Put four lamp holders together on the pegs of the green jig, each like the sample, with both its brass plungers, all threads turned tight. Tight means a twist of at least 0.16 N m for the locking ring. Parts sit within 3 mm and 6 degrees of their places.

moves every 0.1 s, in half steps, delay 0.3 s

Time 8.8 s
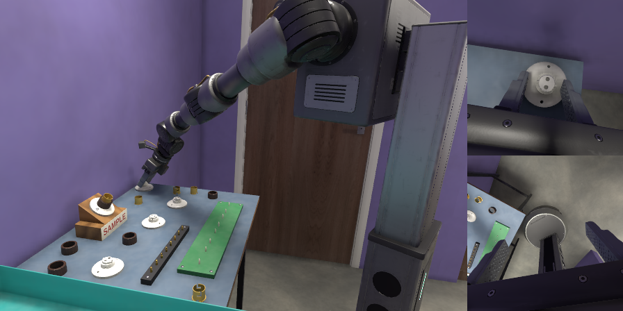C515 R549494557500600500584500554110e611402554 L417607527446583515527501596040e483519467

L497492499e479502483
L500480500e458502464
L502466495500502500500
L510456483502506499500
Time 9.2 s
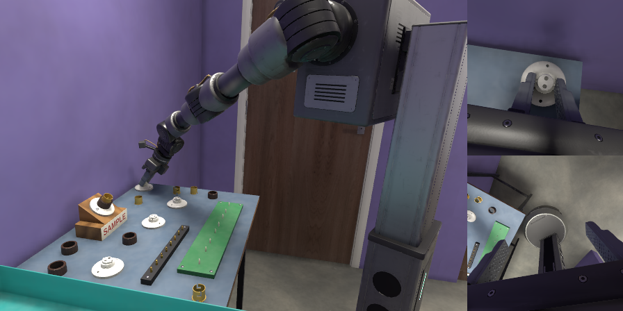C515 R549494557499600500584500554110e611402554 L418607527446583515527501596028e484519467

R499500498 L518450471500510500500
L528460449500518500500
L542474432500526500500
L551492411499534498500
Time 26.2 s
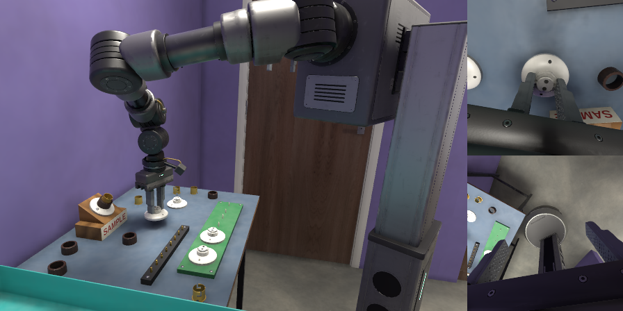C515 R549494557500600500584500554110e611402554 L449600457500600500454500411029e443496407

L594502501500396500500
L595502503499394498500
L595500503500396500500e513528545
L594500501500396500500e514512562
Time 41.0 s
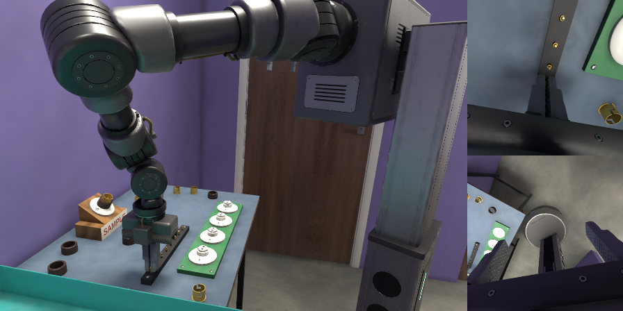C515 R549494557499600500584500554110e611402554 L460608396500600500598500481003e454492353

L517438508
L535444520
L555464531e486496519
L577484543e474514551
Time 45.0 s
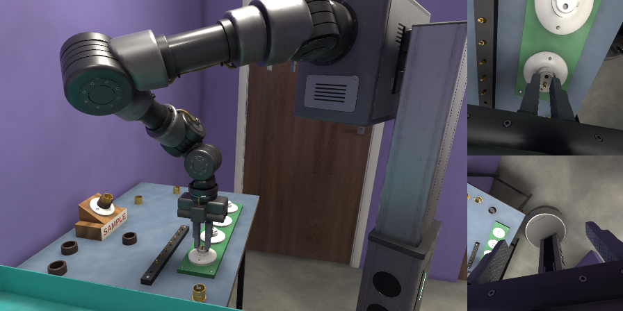C515 R549494557500600500584500554110e611402554 L487601411500600500598500481015e448501372

L421492473
L405508467
L405522467
L425530473
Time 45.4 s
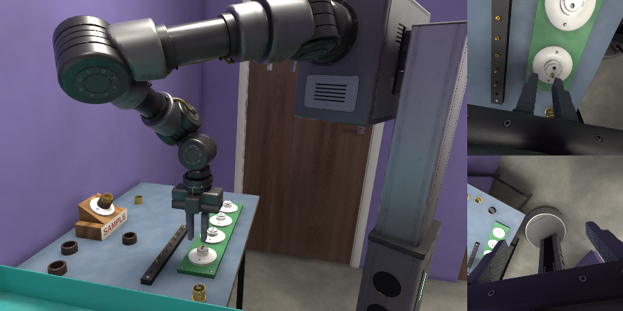C515 R549494557499600500584500554110e611402554 L483596409500600500598500480022e449495366

L450530485
L473518494
hold
hold
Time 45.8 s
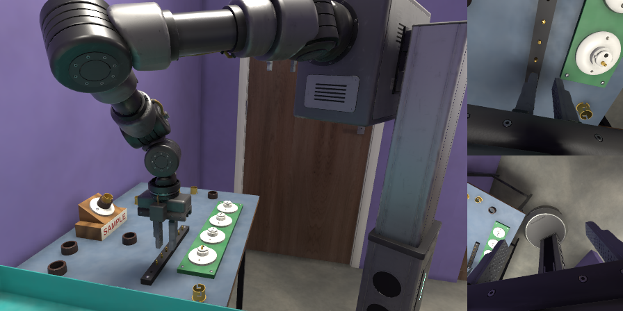C515 R549494557499600500584500554110e611402554 L465599403501600500598499480022e453491356

L502500499
hold
hold
L501508502
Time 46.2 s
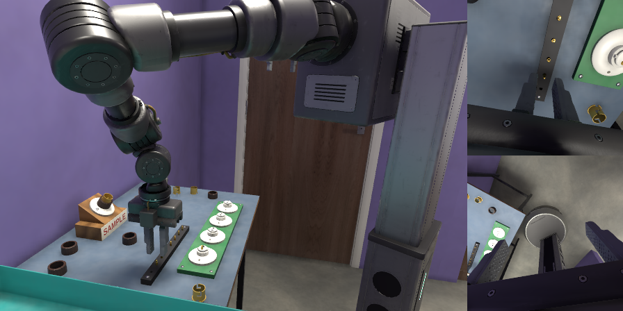C515 R549494557499600500584500554110e611402554 L462601403500600500598500480022e453491356

L499518503
L499526503
L499528503
L500522500e496508511
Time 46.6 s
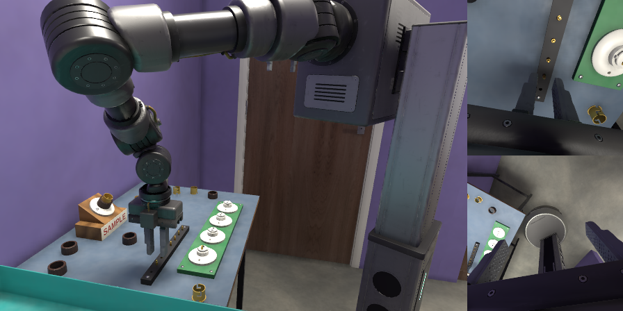C515 R549494557499600500584500554110e611402554 L462602403500600500598500480022e453492356

L500514500500500500478e496504511
hold
hold
hold
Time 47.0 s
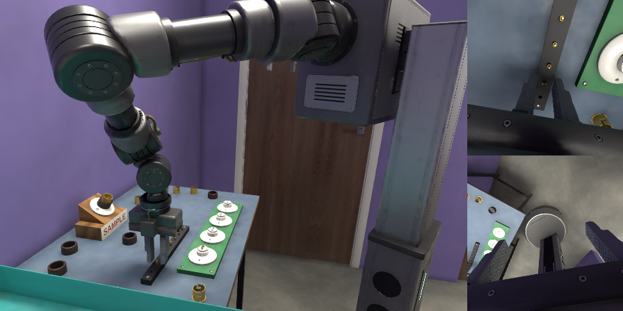C515 R549494557500600500584500554110e611402554 L462607403500600500598500480022e452494358

hold
hold
L500498500
L500484500
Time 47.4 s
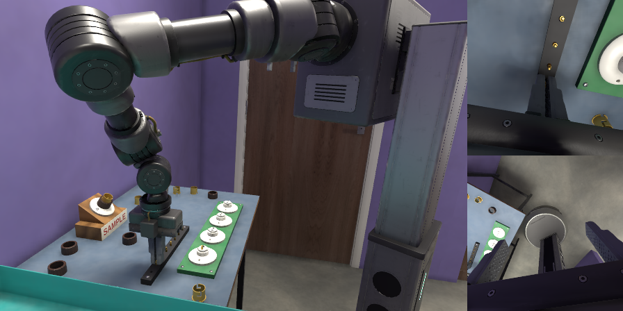C515 R549494557499600500584500554110e611402554 L462608403500600500598500480003e452494359

L503468501
L511446504
L524436509
L550448520
L576470530
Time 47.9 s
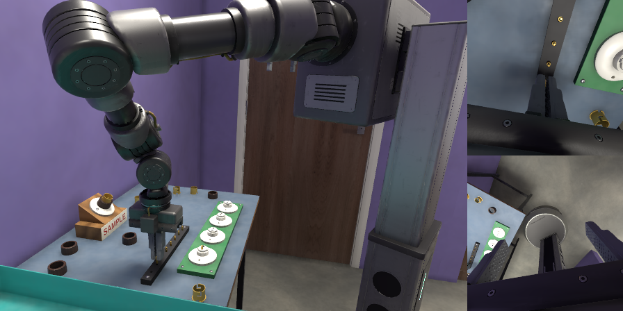C515 R549494557500600500584500554110e611402554 L462604403500600500598500480003e452493358

L594488540e473524568
L596498541
L580502535
L560506524500500500500
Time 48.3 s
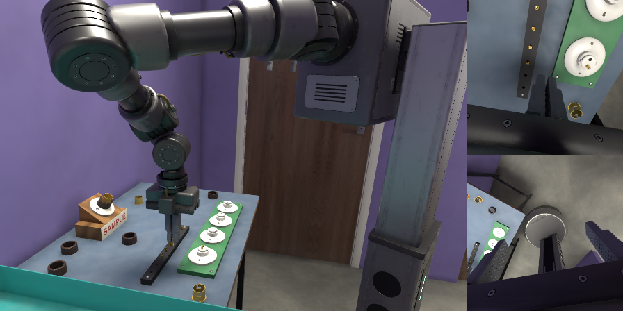C515 R549494557499600500584500554110e611402554 L473595407500600500598500481003e451491358

L533512512
L514518503
L502514499
hold
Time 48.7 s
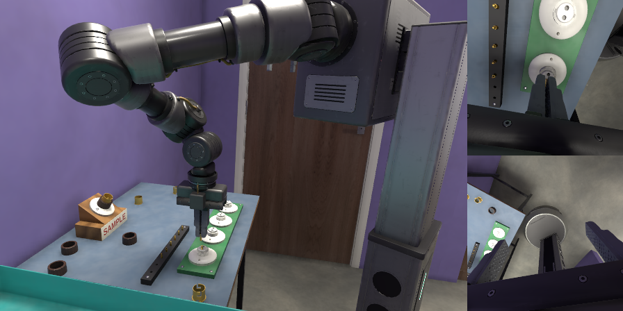C515 R549494557500600500584500554110e611402554 L488595414500600500598500480003e447498374

hold
hold
hold
L500500500
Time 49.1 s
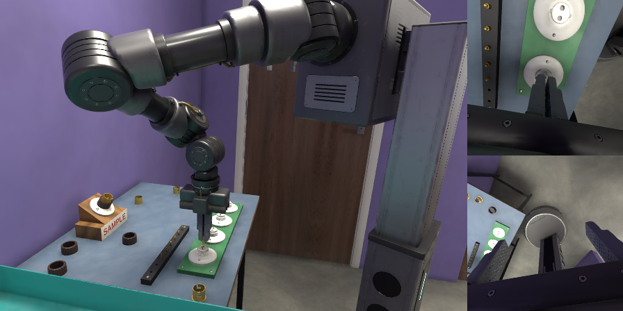C515 R549494557500600500584500554110e611402554 L488598413500600500598500481003e447500375

L500502500
L500506500
L500510500
L500512500
L502512499
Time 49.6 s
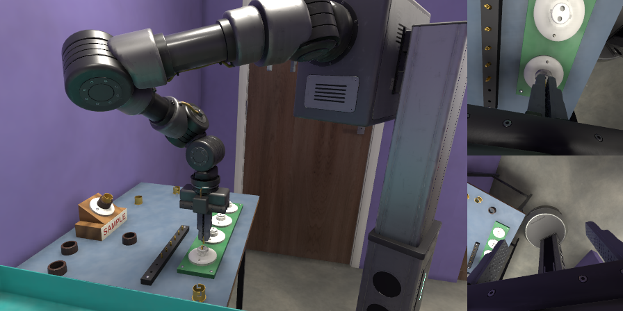C515 R549494557499600500584500554110e611402554 L488598414500600500598500481003e447500375

L500512500
L500512500
L500510500
L502506499
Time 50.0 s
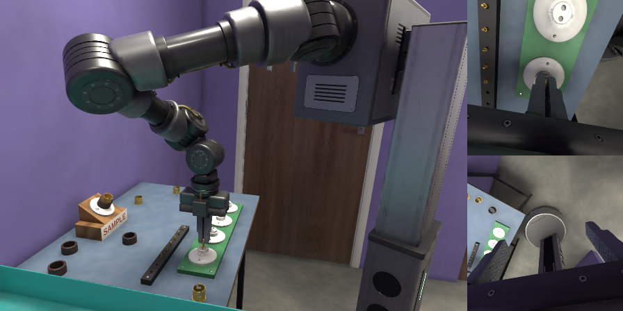C515 R549494557499600500584500554110e611402554 L488600414500600500598500481003e447501375

hold
L500500500
hold
L500500500500500500512
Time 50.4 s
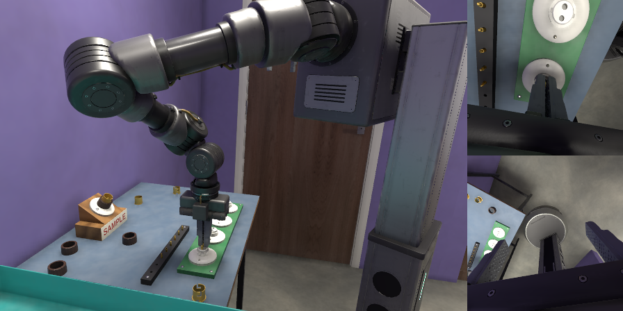C515 R549494557499600500584500554110e611402554 L488602414500600500598500480003e448503375

hold
hold
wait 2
L500492500
L500478500
